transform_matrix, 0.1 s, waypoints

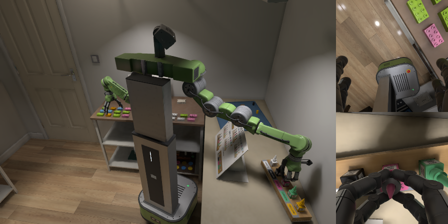R 4 -801 101, 0 0 -100, -91 -40 0, 0, tips 19 -9 145, 18 7 145, -18 6 145, -18 -9 145. L 76 543 162, 0 0 -100, 96 -30 0, 126, tips 18 74 147, 18 -74 147, -18 -74 147, -18 74 147. Base. Camera -972 -648 1061, 72 44 -54, 49 -87 -5
right matrix: 0.404 -0.915 0.002 0.004 -0.915 -0.404 -0.002 -0.801 0.002 -0.001 -1.000 0.101; gripper: 0.000; thumb: 0.019 -0.009 0.145; index: 0.018 0.007 0.145; middle: -0.018 0.006 0.145; ring: -0.018 -0.009 0.145
left matrix: 0.296 0.955 0.003 0.076 0.955 -0.296 0.003 0.543 0.004 0.002 -1.000 0.162; gripper: 0.126; thumb: 0.018 0.074 0.147; index: 0.018 -0.074 0.147; middle: -0.018 -0.074 0.147; ring: -0.018 0.074 0.147
base: 0.000 0.000 0.000

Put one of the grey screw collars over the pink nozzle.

right matrix: -0.099 -0.995 0.001 0.004 -0.995 0.099 -0.002 -0.801 0.002 -0.001 -1.000 0.101; thumb: 0.018 -0.002 0.143; index: 0.018 -0.005 0.140; middle: -0.018 -0.006 0.140; ring: -0.018 0.003 0.140
left matrix: 0.296 0.955 0.002 0.077 0.955 -0.296 0.002 0.543 0.002 0.002 -1.000 0.162
